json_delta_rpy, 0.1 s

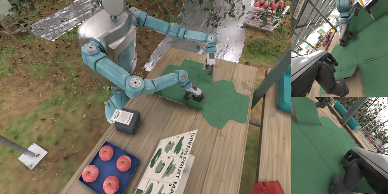R 660 -55 -1, 1 -5 -100, 99 16 1, 31, tips 15 15 107, 16 79 108, 6 44 74. L 689 175 54, 8 -15 -99, -37 91 -17, 29, tips 15 -17 106, 16 -78 108, 6 -44 74. Base. Camera 698 -721 810, -32 54 -78, 89 44 -6

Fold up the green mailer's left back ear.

{"right": {"grip": 0.36, "index": {"index_x": 0.4, "index_y": -1.0, "index_z": 0.2}}, "left": {"position": {"x": -0.7, "y": -13.6, "z": 7.2}, "grip": 0.26}}
